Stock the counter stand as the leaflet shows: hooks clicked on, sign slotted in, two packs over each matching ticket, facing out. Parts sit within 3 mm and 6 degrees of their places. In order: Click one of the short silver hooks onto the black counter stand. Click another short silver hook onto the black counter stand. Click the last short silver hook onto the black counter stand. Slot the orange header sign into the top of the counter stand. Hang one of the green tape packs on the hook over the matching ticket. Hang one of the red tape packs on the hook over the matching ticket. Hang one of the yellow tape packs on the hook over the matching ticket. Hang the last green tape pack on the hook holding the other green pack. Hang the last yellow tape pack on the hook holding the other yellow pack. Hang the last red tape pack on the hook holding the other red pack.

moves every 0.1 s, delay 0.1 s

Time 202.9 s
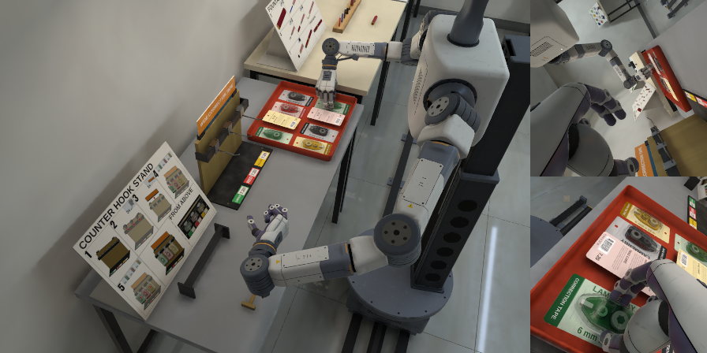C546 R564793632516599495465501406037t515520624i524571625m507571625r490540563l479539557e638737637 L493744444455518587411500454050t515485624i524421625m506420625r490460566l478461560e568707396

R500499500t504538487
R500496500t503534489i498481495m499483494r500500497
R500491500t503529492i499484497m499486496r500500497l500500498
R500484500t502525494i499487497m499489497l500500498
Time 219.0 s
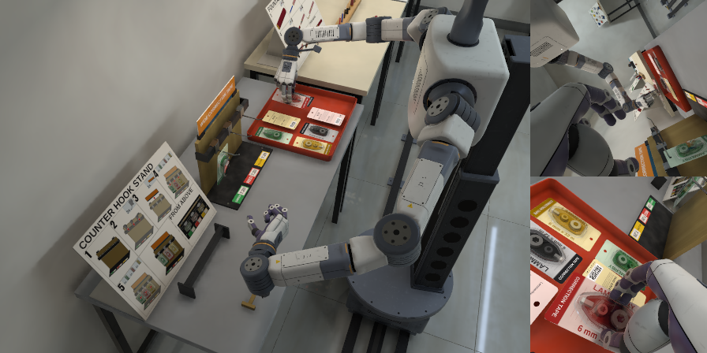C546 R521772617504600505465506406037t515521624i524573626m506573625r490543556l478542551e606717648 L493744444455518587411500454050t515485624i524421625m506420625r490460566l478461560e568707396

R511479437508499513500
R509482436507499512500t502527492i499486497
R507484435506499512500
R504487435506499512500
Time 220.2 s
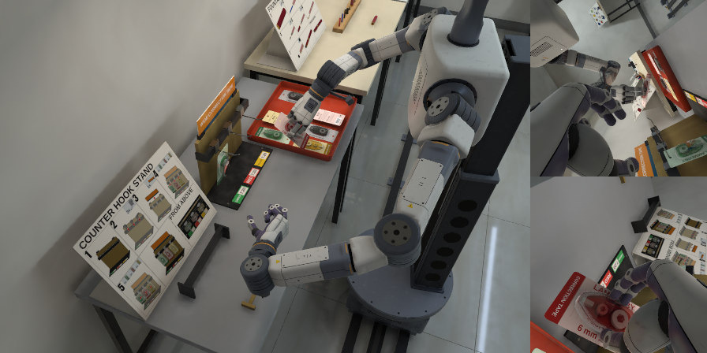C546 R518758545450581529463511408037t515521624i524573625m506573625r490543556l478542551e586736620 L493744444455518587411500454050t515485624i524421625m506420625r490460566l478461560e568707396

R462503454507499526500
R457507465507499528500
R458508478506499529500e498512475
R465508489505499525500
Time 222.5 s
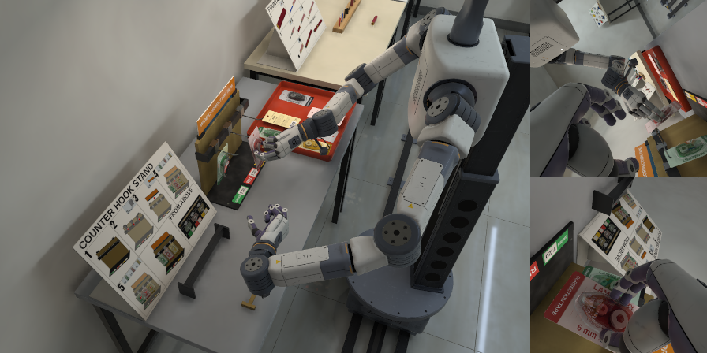C546 R493760527414536537461501408037t516521624i524573625m507573625r490543556l478542551e584745603 L493744444455518587411500454050t515485624i524421625m506420625r490460566l478461560e568707396

R491507504
R490507504500500501500
R489507505501500503500
R488507505502500506500
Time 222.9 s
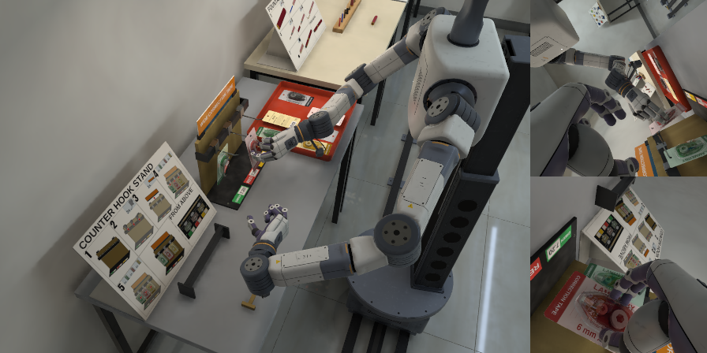C546 R489762529414535537461500408037t516521624i524573625m506573625r490543556l478542551e584745602 L493744444455518587411500454050t515485624i524421625m506420625r490460566l478461560e568707396

R487506505503500508500
R487506505504500510500
R486504506505500510500
R484504507505500510500
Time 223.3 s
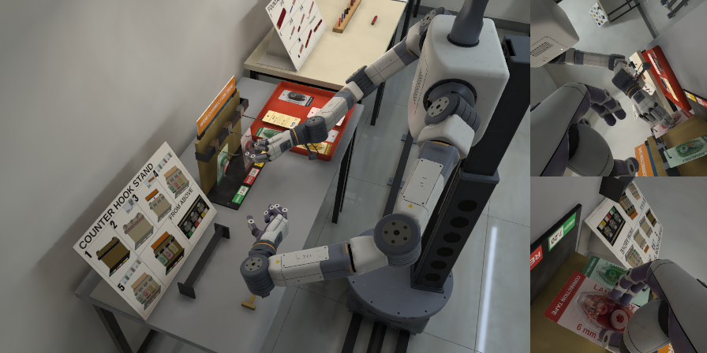C546 R484764531410523538461500408037t517521624i524573625m506573625r490543556l478542551e585747600 L493744444455518587411500454050t515485624i524421625m506420625r490460566l478461560e568707396

R482503508504500510500t501525493i498488497
R482503507503500509500
R485502506503500508500
R488502505503500506500
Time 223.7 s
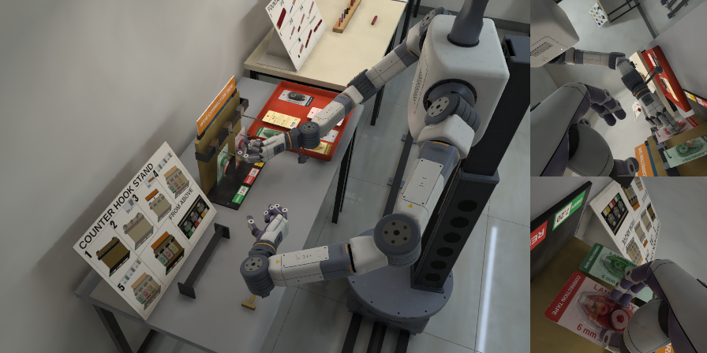C546 R478765533409511539461500408037t516521624i523573625m506573625r490543556l478542551e586748597 L493744444455518587411500454050t515485624i524421625m506420625r490460566l478461560e568707396

R493502503502500504500t501527492i499487497m500487495
hold
hold
Rm499487496
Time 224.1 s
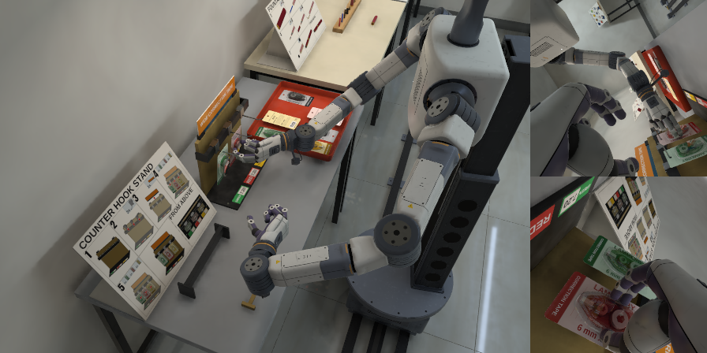C546 R474765535408504539460500408037t516521624i524573625m507573625r490543556l478542551e585749595 L493744444455518587411500454050t515485624i524421625m506420625r490460566l478461560e568707396

hold
hold
R500499501500500499500
Rt501514497i499493499m500493498
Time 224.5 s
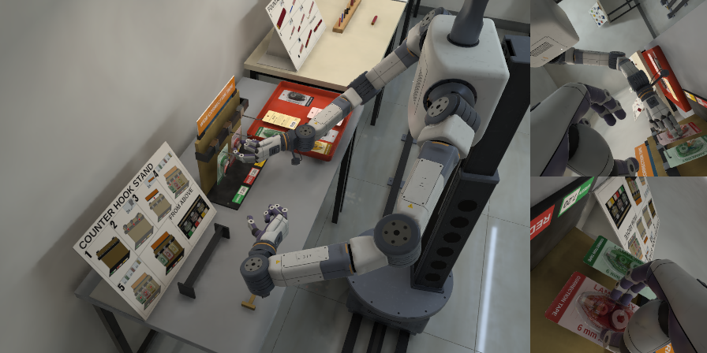C546 R474765535408505539460500408037t516521624i524573625m506573625r490543556l478542551e585749596 L493744444455518587411500454050t515485624i524421625m506420625r490460566l478461560e568707396

R500499501500500498500t501500500i500499500m500499500
Rt500498500i500502500m500502500
Rt500496500i500504500m500504500
R503500499t500494500i500507500m500507500r500499502l500499501
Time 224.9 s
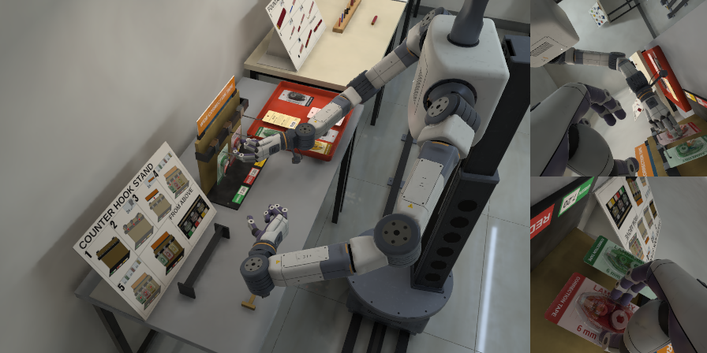C546 R474765535408506539460501408042t516518624i524575625m506575625r490543556l478542551e585748596 L493744444455518587411500454050t515485624i524421625m506420625r490460566l478461560e568707396

R507500497t499495500m500506500r500497503l501497503
R514500494t499496500r500498506l500499504e504502503
R521500491r500499504l500499503
R528500489501500499500t500499500r500500503l501499506
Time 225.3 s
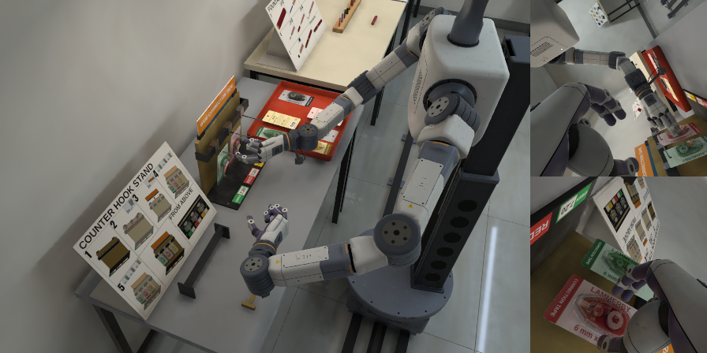C546 R479765533408506539461501408053t515513624i524581625m506581625r490540561l478540554e587749597 L493744444455518587411500454050t515485624i524421625m506420625r490460566l478461560e568707396

R532500487500501497500r500501504
R531499489499501493500t500504500i500498500m500499500r500500505
R527498494498502488500t501513498i500494499m500495499r500500502l500501500
R524498502497502481500t500506500i500497500m500497500r500500502l500501500
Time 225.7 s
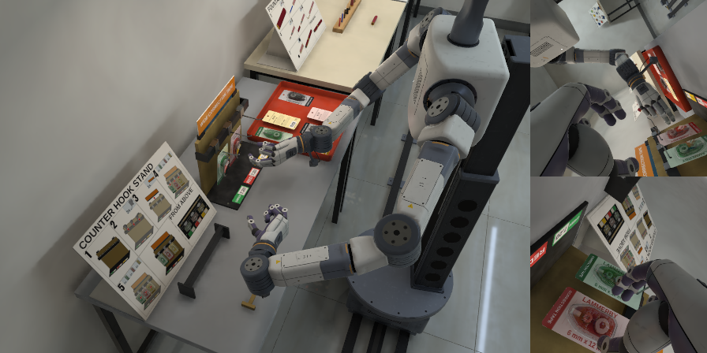C546 R491765529410515540460503409048t515517624i524579625m506580625r490540565l479539559e591751599 L493744444455518587411500454050t515485624i524421625m506420625r490460566l478461560e568707396

R525499510496503474500t501515498i499492499m500492499r500500498l500501498
R529500521494504469500t499494501i500502501m500501501r500500501l500500501e492485526
R534501531492504466500i500502500
R539503540489504464500
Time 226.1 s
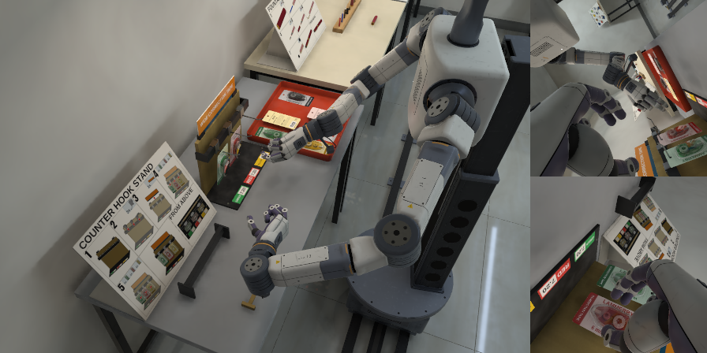C546 R500766534421544542459511410038t515523624i523575625m506576625r490540565l479540558e590748604 L493744444455518587411500454050t515485624i524421625m506420625r490460566l478461560e568707396

R543506547487504463500
R544508551485504464500
R543510553484504465500
R540512551483503466500
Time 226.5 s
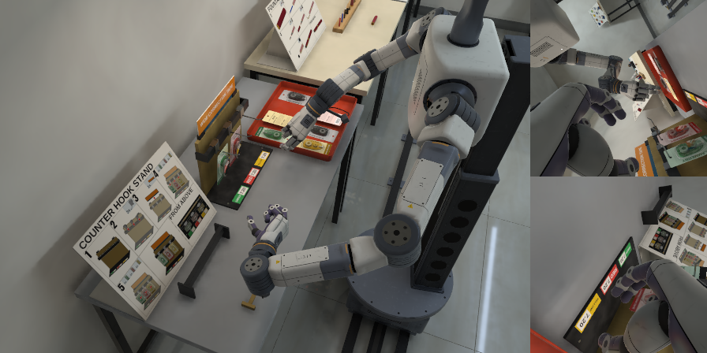C546 R520771554457585531462515409048t515516625i523578625m506579626r490540566l478539559e596739626 L493744444455518587411500454050t515485624i524421625m506420625r490460566l478461560e568707396

R535514547482502467500
R529516541480501468500
R521517533480500470500
R514516525481499474500
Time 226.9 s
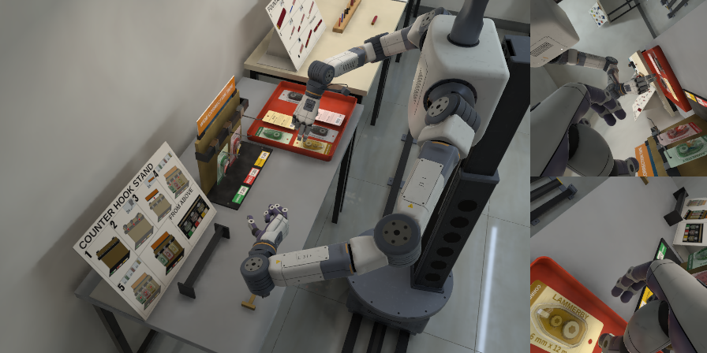C546 R533776567492599512466509406048t515516625i523578625m506579626r490540566l478539559e603732637 L493744444455518587411500454050t515485624i524421625m506420625r490460566l478461560e568707396

R507513515485499480500
R502509508490499487500
hold
R500501501
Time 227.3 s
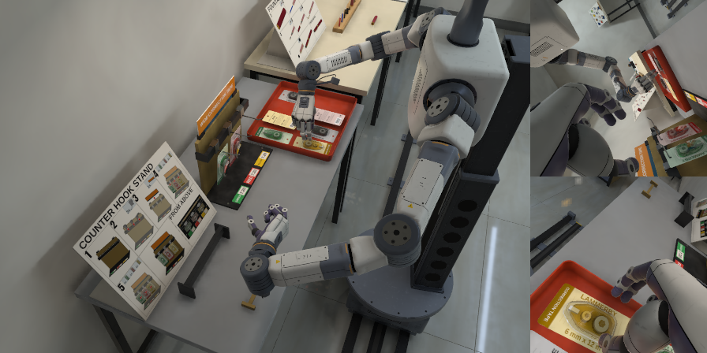C546 R537781572516598494469499405048t515516625i523578625m506579626r490540566l478539559e604731638 L493744444455518587411500454050t515485624i524421625m506420625r490460566l478461560e568707396

hold
hold
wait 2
R500501500
hold
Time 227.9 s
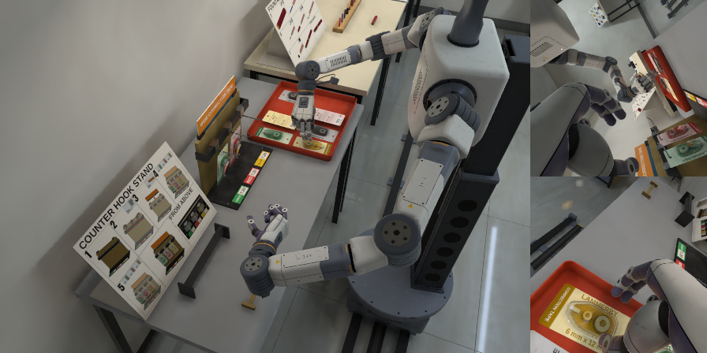C546 R537781572516598494469500405048t515516625i523578625m506579626r490540566l478539559e604731638 L493744444455518587411500454050t515485624i524421625m506420625r490460566l478461560e568707396

hold
R500501500
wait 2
R501506500500501500500
R503513499
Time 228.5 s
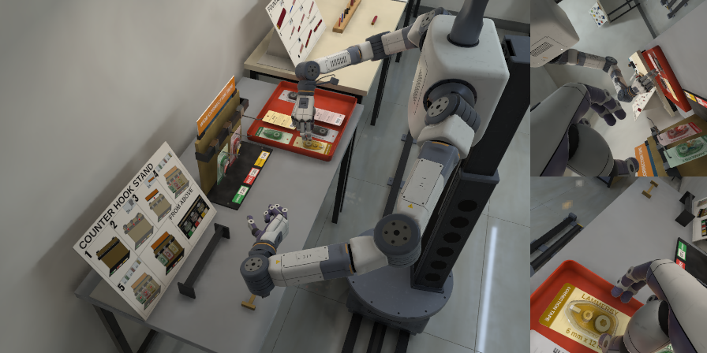C546 R537782572516598494468500405048t515516625i523578625m506579626r490540566l478539559e605731638 L493744444455518587411500454050t515485624i524421625m506420625r490460566l478461560e568707396

R505521499501502500500
R505524499
R504523499
R503518499
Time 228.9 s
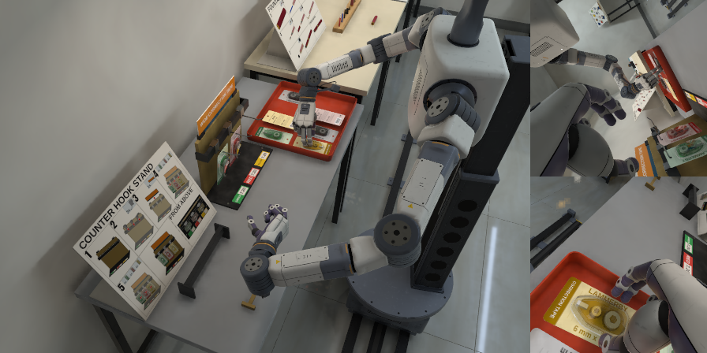C546 R539790572516598495467501406048t515516625i523578625m506579626r490540566l478539559e607734636 L493744444455518587411500454050t515485624i524421625m506420625r490460566l478461560e568707396

R502511499
R501506500
hold
R500501500
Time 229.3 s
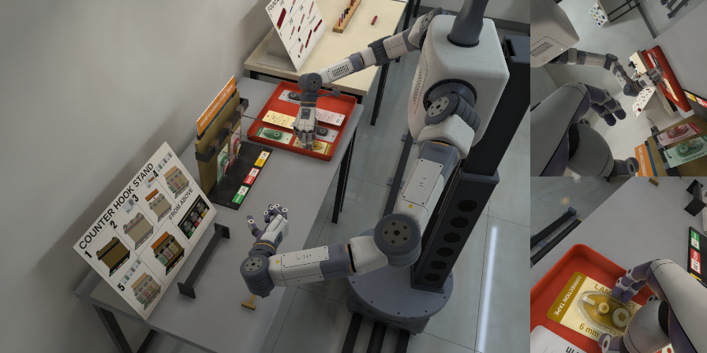C546 R539793572516599495467500406048t515516625i523578625m506579625r490540566l478539559e607735636 L493744444455518587411500454050t515485624i524421625m506420625r490460566l478461560e568707396

Rt500506500i500495500m500495500
hold
Rt500506500m500495500
Rt501500500i500501500m500495500
Rt501515497i500494499m500493498r500500499l501500499
Rt503530491i499486497m499487496r500500497l501500497
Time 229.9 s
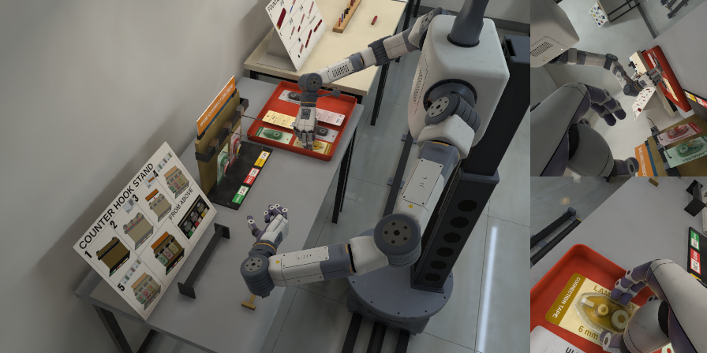C546 R539793572516599495467500406041t515519625i524575625m507574626r490540566l478539559e607735636 L493744444455518587411500454050t515485624i524421625m506420625r490460566l478461560e568707396

Rt504542484i498480495m499482493
R500499500r500500497
R500498500i498480495m499480493r500500497l500500498
R500493500t504537486m499481493l500500498
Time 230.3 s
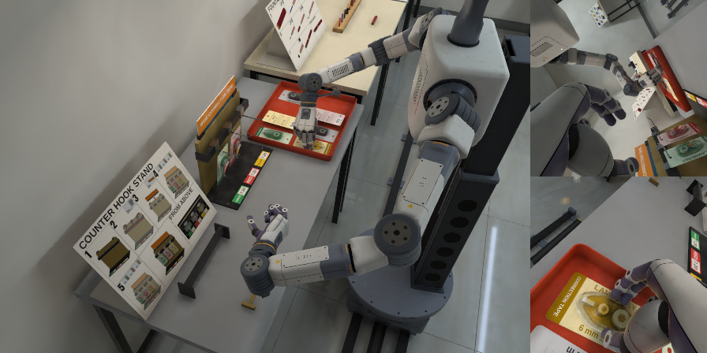C546 R539793572516599495467500406036t515522624i523574625m506574625r490540563l479539557e607735636 L493744444455518587411500454050t515485624i524421625m506420625r490460566l478461560e568707396

R500488500t503533488i498482496m500483494r500500497l500500498
R499480500t502529491i499485497m500485496r500500497l501501498
R500475499t502525493i499487498m500487497l501501498
R499475500t501522494i499489498m499489497r500501497l500501498
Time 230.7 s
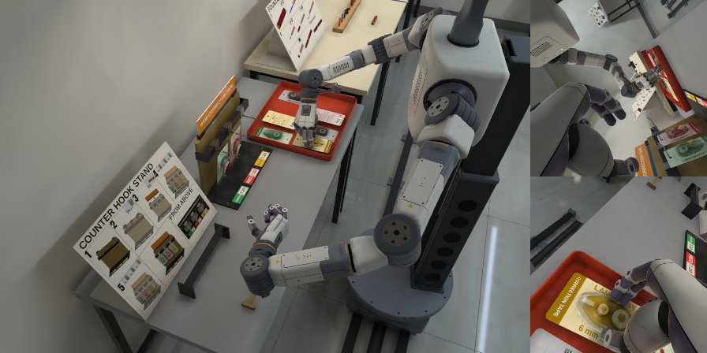C546 R539786572516599495467500406037t515522624i524574625m506574626r490540559l479540553e607733637 L493744444455518587411500454050t515485624i524421625m506420625r490460566l478461560e568707396

R500481500500500499500t501519495i499490498m500490497l500500498
R500490500t501516496i499491498m500491497l500501498
Rt501516497r499501499l500501499
R500499500t501520496i499490498m499489497
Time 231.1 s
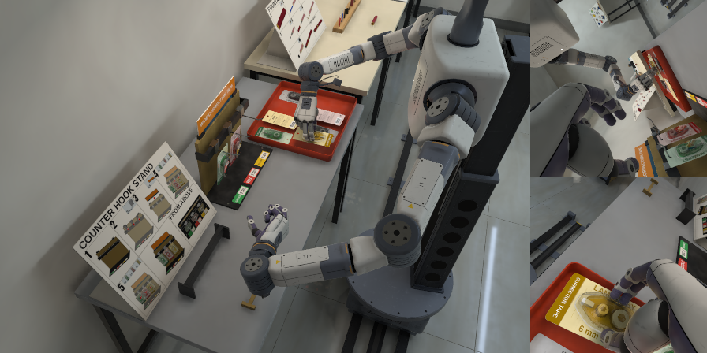C546 R539781572517598495467501406038t515521624i524573625m507574625r490541557l479541551e606731639 L493744444455518587411500454050t515485624i524421625m506420625r490460566l478461560e568707396

Rt502526493i498488497m499487496r499502499
Rt503528492i498487497m499487496
hold
hold
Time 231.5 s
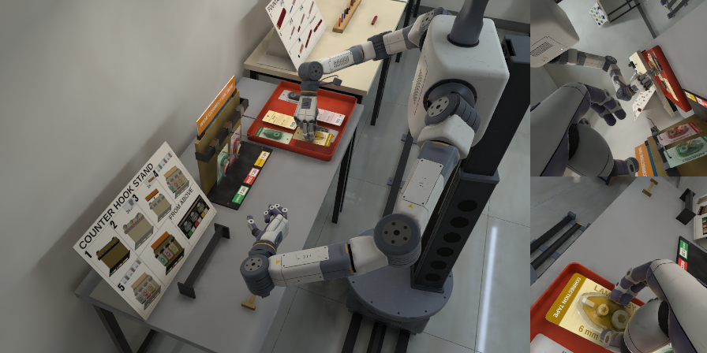C546 R539781572517598495467501406037t515521624i523573625m506573625r490543556l478542551e606731639 L493744444455518587411500454050t515485624i524421625m506420625r490460566l478461560e568707396

hold
hold
R500493498503502503500
R500486496506504507500
R499475491512507512500t502526492
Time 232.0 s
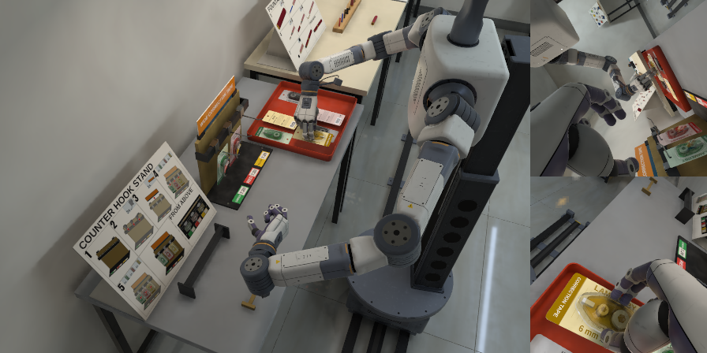C546 R539779571513599498464503407037t515521624i523573625m506573625r490543556l478542551e607730639 L493744444455518587411500454050t515485624i524421625m506420625r490460566l478461560e568707396

R498468486517509517500
R494462477520509521500
R490463471521507523500
R482465466521504526500
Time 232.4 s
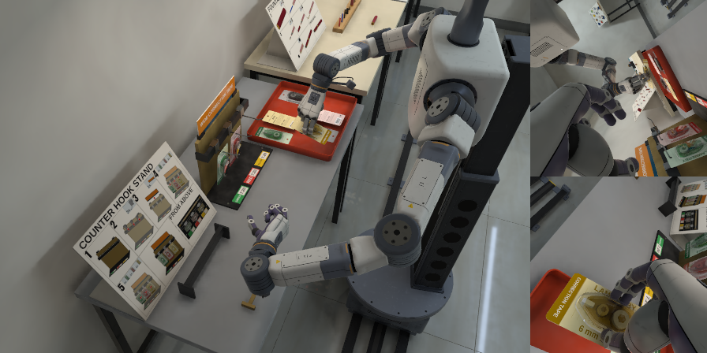C546 R536766565489597522452514413037t515521624i523573625m506573625r490543556l478542551e602730638 L493744444455518587411500454050t515485624i524421625m506420625r490460566l478461560e568707396

R476471464521501528500
R470480464519498529500
R466488467517495530500
R462498476514492531500
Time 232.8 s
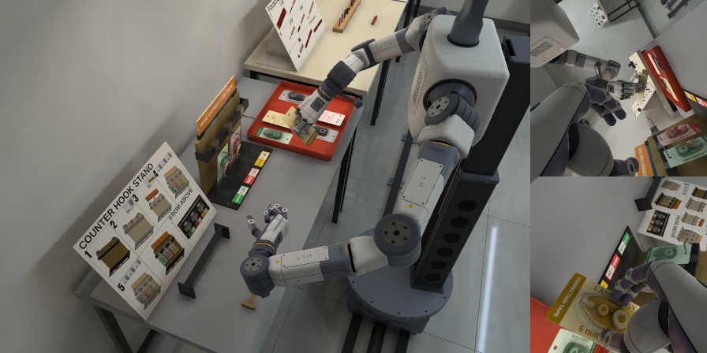C546 R524756552455578543447516417037t515521624i523573625m506573625r490543556l478542551e588735624 L493744444455518587411500454050t515485624i524421625m506420625r490460566l478461560e568707396

R458505484511489531500
R458511493507487530500
R462512500504487528500
R472512505502489522500
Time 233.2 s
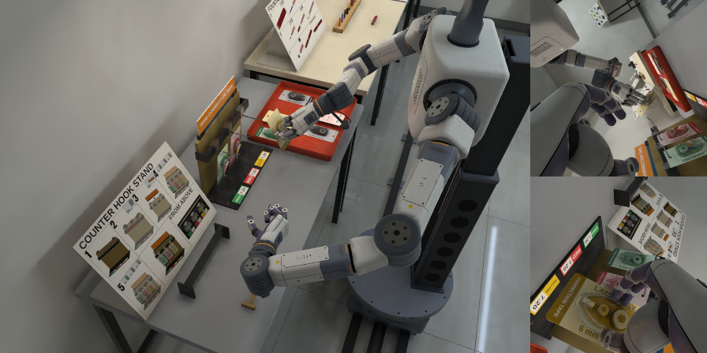C546 R507757547423549541455505411037t515521624i523573625m506573625r490543556l478542551e590737623 L493744444455518587411500454050t515485624i524421625m506420625r490460566l478461560e568707396

R482509506501492515500
R491506505500495508500
R496503503
hold
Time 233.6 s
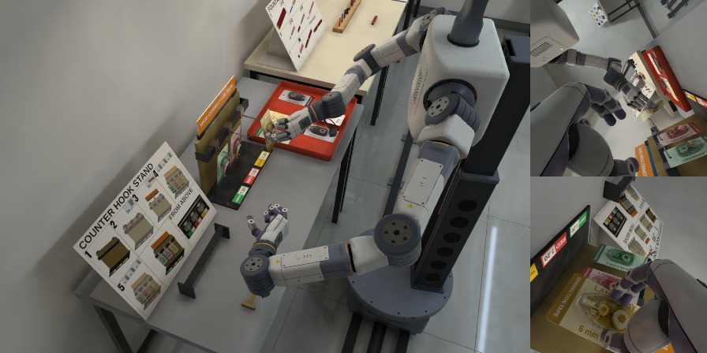C546 R502759549414537535462500408037t515521624i523573625m506573625r490543556l478542551e594738625 L493744444455518587411500454050t515485624i524421625m506420625r490460566l478461560e568707396

hold
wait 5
R499502501501500500500
R498504502501500499500
R496505503
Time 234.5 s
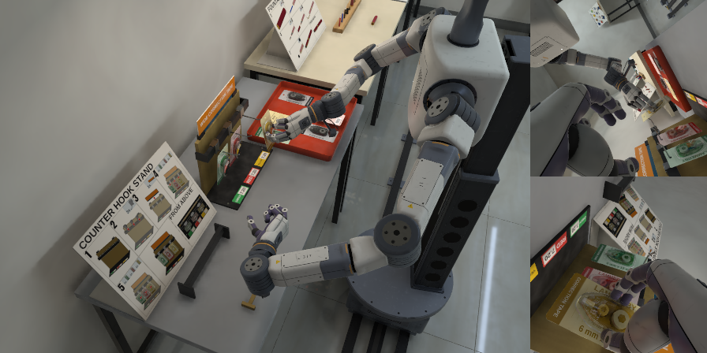C546 R502760549414537535462500408037t515521624i523573625m506573625r490543556l478542551e594738625 L493744444455518587411500454050t515485624i524421625m506420625r490460566l478461560e568707396

R494506504500500499500
R491507505
R490507504
R488507504501500502500
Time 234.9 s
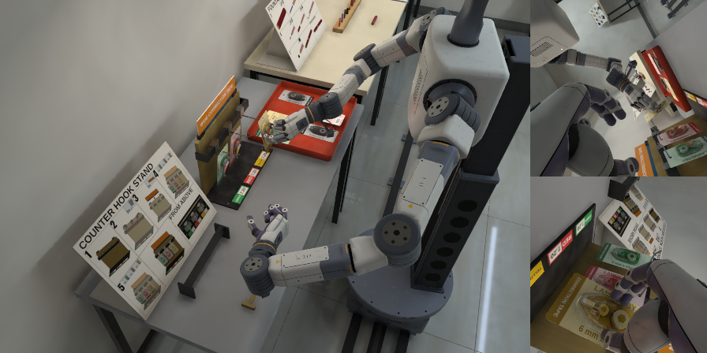C546 R499762551415538536462501408037t514521624i523573625m506573625r490543556l478542551e593738625 L493744444455518587411500454050t515485624i524421625m506420625r490460566l478461560e568707396

R488507505502500505500
R487507506503500508500e503505495
R487506506504500510500
R485504506505500511500
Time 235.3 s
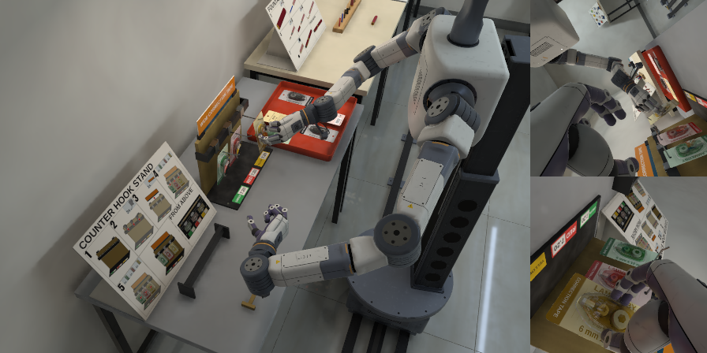C546 R495764552413533536462501408037t514521624i523573625m506573625r490543556l478542551e594739623 L493744444455518587411500454050t515485624i524421625m506420625r490460566l478461560e568707396

R483504507505500511500t501527493
R482503507504500510500
R482503508504500509500
R484502506503499508500t502526493m500487496
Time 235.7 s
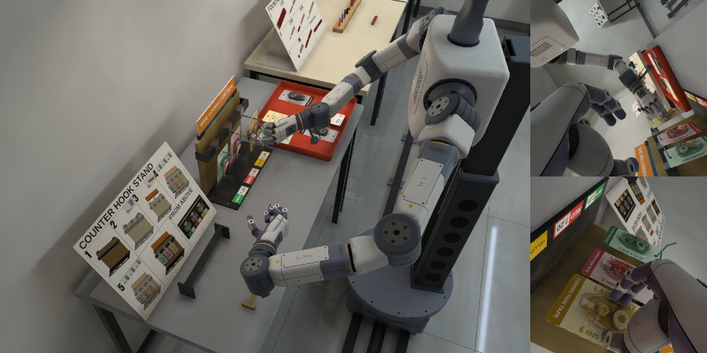C546 R488765555409516538461501408037t514521624i523573625m506574625r490543556l478542551e595743619 L493744444455518587411500454050t515485624i524421625m506420625r490460566l478461560e568707396

R487502505503499507500t502525493i499488497m500488496
R493501503t502524494i499489498
R497501501
hold
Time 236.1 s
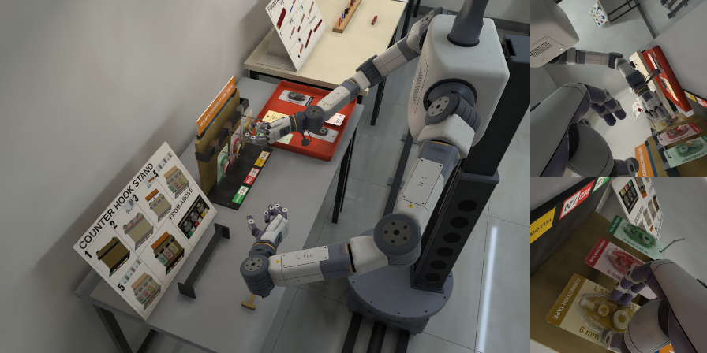C546 R483766557408508538462501407037t514521624i523573625m506574625r490543556l478542551e596745616 L493744444455518587411500454050t515485624i524421625m506420625r490460566l478461560e568707396

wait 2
Rt501512498i500494499m500494499
Rt500501500i500500501m500499500
Rt500498500i500502500m500502500
Rt500496500i500504500m500504500
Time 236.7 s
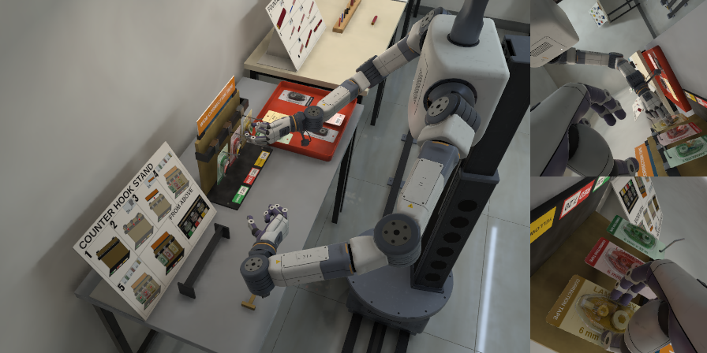C546 R483766557408508538462501407040t514519625i524574626m506574626r490543556l478542551e596745616 L493744444455518587411500454050t515485624i524421625m506420625r490460566l478461560e568707396

Rt500493499i500507499m500507499r500499502l500499502
Rt501494500m500506500r501497503l500498504
Rt501497500i500502500m500502500r500498506l500499503
Rt501500500r500499504l501499505
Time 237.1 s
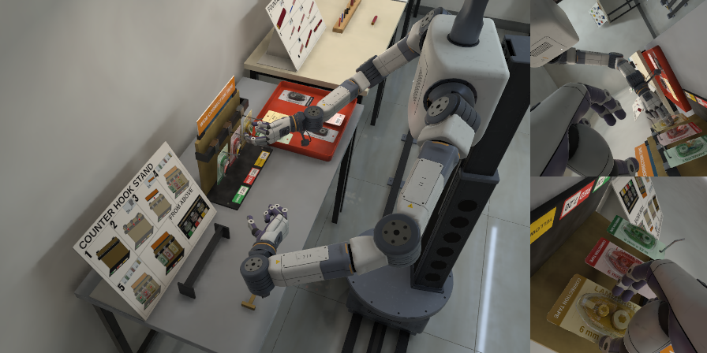C546 R483766557408508538462501407053t514513624i523580625m506581625r490540559l478540554e596745616 L493744444455518587411500454050t515485624i524421625m506420625r490460566l478461560e568707396

Rr500500503
Rt501501500r500500502l501499504
R501500500r500500502
R502500500r500500502
